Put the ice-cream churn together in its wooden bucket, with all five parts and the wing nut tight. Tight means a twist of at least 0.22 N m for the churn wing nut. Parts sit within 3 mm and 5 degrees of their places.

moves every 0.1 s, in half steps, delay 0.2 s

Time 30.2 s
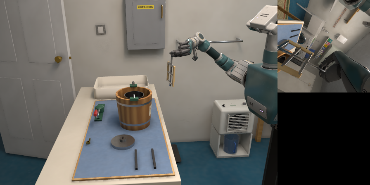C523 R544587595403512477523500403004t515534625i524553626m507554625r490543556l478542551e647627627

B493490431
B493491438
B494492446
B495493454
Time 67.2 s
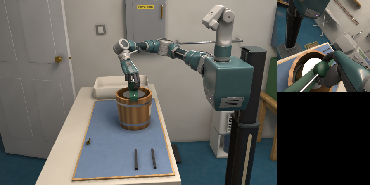C523 R485627581499600500547501412052t515513625i524580625m507580625r489543556l478541551e535590648

R496464491500512500500t500492499i500509500m500509500r500499503l501498505
R484476480500522500500t500495500i500505500m499505500r500498507l500499504
R470488469500530500500i500499500m499500500
R461498463500534500500t501501500i500498500r500500503l500500502
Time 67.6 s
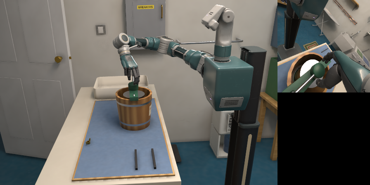C523 R485619580498600500544501410066t515507624i524588625m507587625r490542558l478540553e535587647

R460506460500538500500r500500502
R460512460500538502500t500501500r500500502l501500502
R460514460500538502500e485492484
R460516458500538502500r500500501l501500502
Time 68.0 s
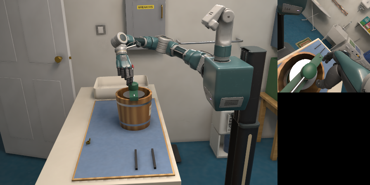C523 R477618573499600501522501402067t515506624i524587625m506588625r490541564l478540557e532585644

R460518460500540502500
R462520461500538502500
R461522463500538502500l500499501
R462524461500538502500
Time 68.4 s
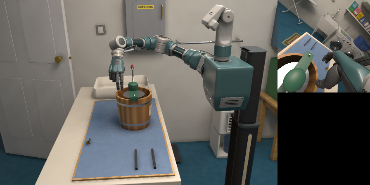C523 R469622566499600501495501400066t515506624i524587625m506588625r490541566l479540559e529584641

R462524461500538502500e484488478
R463526463500538502500
R463526465500540502500
R465530463498540500500
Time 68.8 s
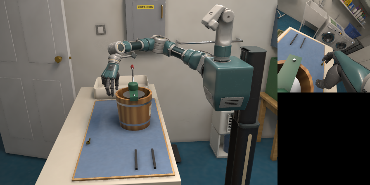C523 R460627558500600501468501405066t515506624i524587625m506588625r490541566l478539560e525583636

R465528463500538502500
R465530465500538502500e478484462
R465532465500538502500e479480458
R467534466500538502500
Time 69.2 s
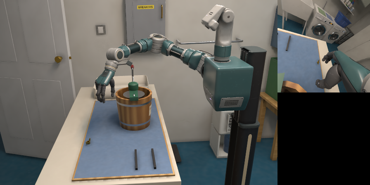C523 R452633551500600501443501418066t515506624i524587625m506588625r490541566l478539560e521580630

R469536466500538502500
R468536468500540502500
R468536468500540502500
R470538469500540502500
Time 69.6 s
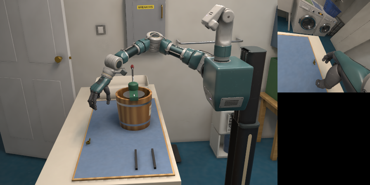C523 R445640545500600501424500435066t515506624i524587625m506588625r490541566l478539560e517576621

R472542471500538500500e475498437
R473544473500538500500
R473544473500538502500
R477548474500540502500e476530443
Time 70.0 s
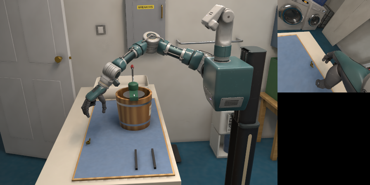C523 R438648539500600501409500459066t515506624i524587625m506588625r490541566l478539560e512575609

R479550477500540502500e475546449
R482552480500540502500
R484552482500538502500e480550452
R487554483500538500500e484558455
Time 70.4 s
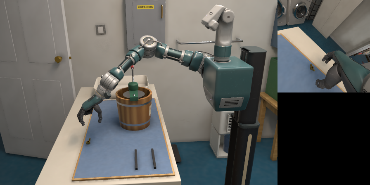C523 R433658534500600501401500485066t515506624i524587625m506588625r490541566l478539560e507580598

R491556488500536500500e485566460
R495552493500530500500e489562469
R499542496500522502500
R501526496500512502500
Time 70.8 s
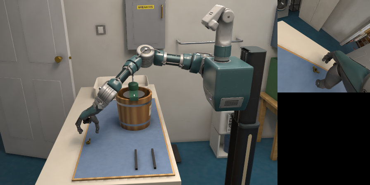C523 R429670531500600500401500512066t515506624i524587625m506588625r490541566l478539560e503591589

R503512497
hold
R502500500
R502500500
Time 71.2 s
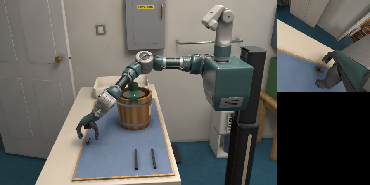C523 R429676530500600500402500522066t515506624i524587625m506588625r490541566l478539560e502597586

hold
R502500498t500504500i500497500m500497500
R500502498500504500500t500506500i500495500m500495500
R498504500500508500500i500495500m500495500
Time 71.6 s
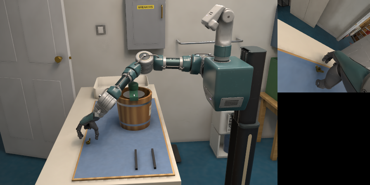C523 R429676531500600500402500522066t515506624i524587625m506587625r490541566l478539560e502597586

R498506500500510500500t500505500i500495500m500495500
R498506500500510500500t500504500i500495500m500495500
R500506498500510500500t500504500i500495500m500495500
R500506498500510500500t500504500i500495500m500495500
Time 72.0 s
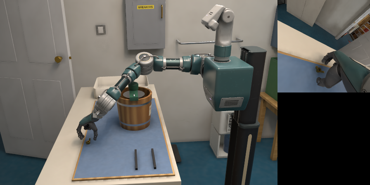C523 R428677531500600500404500527053t515513624i524581625m506581625r490541566l478539560e502598585

R502508498t500504500i500495500m500495500
R502508500t500504500i500495500m500495500
R502508500t500504500i500495500m500495500
R500508498t500504500i500495500m500495500
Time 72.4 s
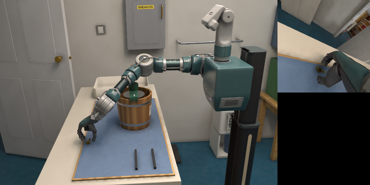C523 R428679531500600500405500532042t515518624i524574625m506574625r490541566l478539560e502600583

R502508498t500504500i500495500m500495500
R503508497t500504500i500495500m500495500
R502508498t500504500i500495500m500495500
R502508498t500504500i500495500m500495500
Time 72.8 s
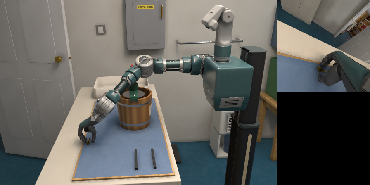C523 R428681531500600500405500532030t515522624i524568625m506568625r490541566l478539560e502601582

Rt500504500i500495500m500495500
Rt500504500i500495500m500495500
Rt500504500i500494500m500495500
Rt500505500i500494500m500495500
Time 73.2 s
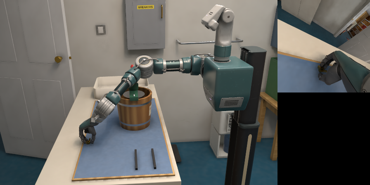C523 R428682531500600500405500532019t515527624i524561626m506562625r490541566l478539560e502602582

Rt500505500i500494500m500495500
Rt500499500i500499499m500495500e498514498
Rt500499500m500495500
Rt501507498i499495498m500499499e500518500
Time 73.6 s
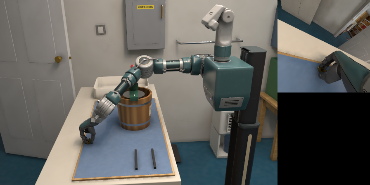C523 R428682531500600500405500532011t515530625i524557626m506556626r490541566l478539560e502602582

R502498498t501514497i499493499m500499498r500500498l501501498
Rt501515497i499493499m500498498r500500497
Rt501513497i498492498l501501497e500514498
Rm500495498r500500497
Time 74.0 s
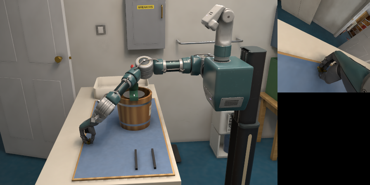C523 R428682531500600500405500532010t515531624i525556626m506555625r490541565l479539558e502603583

Rr500500497l501500498
R502496498t503512497i498491497l500500498
R502482498r500500497l500500498
R505464497500496500500l500500498
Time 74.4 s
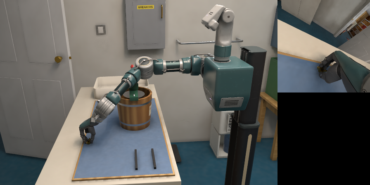C523 R428682531500600500405500532009t514531625i525556627m506555625r490540561l479540555e502603583

R516446493500484500500r500501497l500501498
R531438489500474500500
R547432482502466500500
R559432476502462500500t502513496r500501498l500501498
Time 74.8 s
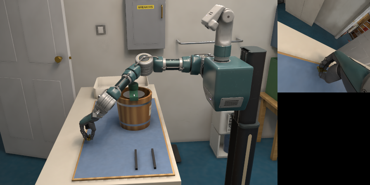C523 R429674530500600500403500525009t515531625i525556627m506554625r490541558l478541553e502600586

R565434474500460498500
R569436477500460498500t503514496r500501499e515456544
R572438480500462498500t503515495i497489496m499495497r500501500e517456543
R575440484500462498500t503516495e519460543
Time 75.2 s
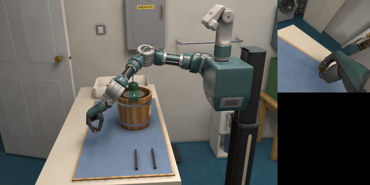C523 R441661526500600500400500499009t515531625i525556627m507554625r490542556l478542551e504590596

R576440491500460498500e521466550
R577440497500460500500m500496498e525468553
R574440507500460500500e528470556
R572440518500462498500e533474563
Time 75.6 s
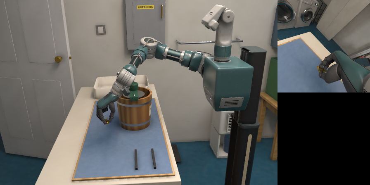C523 R456648523500600501404500472008t515532624i525556627m506554624r490543556l478542551e508581605

R567440532498462498500e539482572
R564444543500460498500e544490578
R557448554500460498500e549498581
R552450561500460498500e553504582
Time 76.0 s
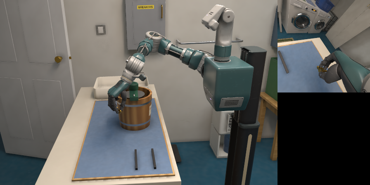C523 R470636528499600500415500447008t515532624i525556627m506554624r490543556l478542551e515575618

R548456568500460498500
R543460573500462498500
R538468574500464498500
R534474567500466498500
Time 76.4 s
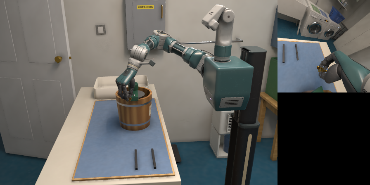C523 R480627542499600500434500425008t515532624i525556627m506554624r490543556l478542551e526576634

R525488553500474498500
R517500535500482498500
R509504516t502513496m500498499
R503504505t502511497i497490496m500499500
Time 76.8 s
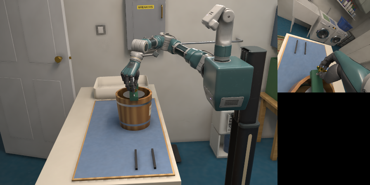C523 R486622554500600500451500413008t515532624i525556627m506554624r490543556l478542551e536581646

R502502498
hold
R502500498t503511497
hold
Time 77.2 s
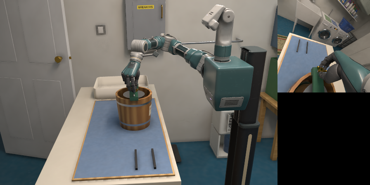C523 R487623556500600500453500412009t515532625i524557626m506554625r490543556l478542551e537583648

hold
R500502498
R498506498
R498508498
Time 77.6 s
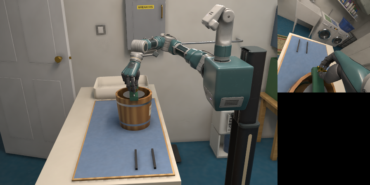C523 R487623556500600500453500412009t515532625i524557626m506554625r490543556l478542551e537583648

R498510498502500502500t502512496m500498499
R500510498t502513496
R502510498
R502508498i497489496
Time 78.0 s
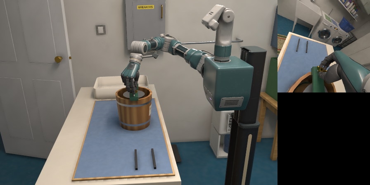C523 R486625556500600500453500412009t515532624i524557626m506554625r490543556l478542551e537584648

R502508498e502500500
R502512498t503513496m500497499e502498500
R503498497t503515495i498488495e500506502
Re500506502
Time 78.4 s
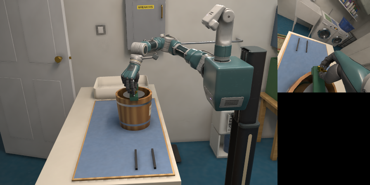C523 R486627556499600500453500412009t515532624i524557626m506554625r490543556l478542551e537584648

hold
Rt503515496m499496498
hold
hold
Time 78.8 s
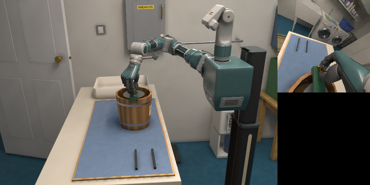C523 R486627556499600500453500412008t515532624i525556626m507554625r490543556l478542551e537584648

Rt503513496i497489496m500498499
R504500499
hold
R500502498
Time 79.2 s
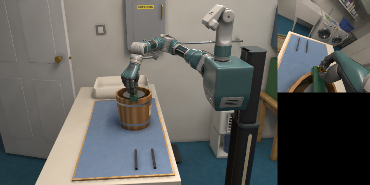C523 R486626556499600500453500412008t515532624i525556626m506554625r490543556l478542551e537584648

hold
R501502494
hold
R505500495
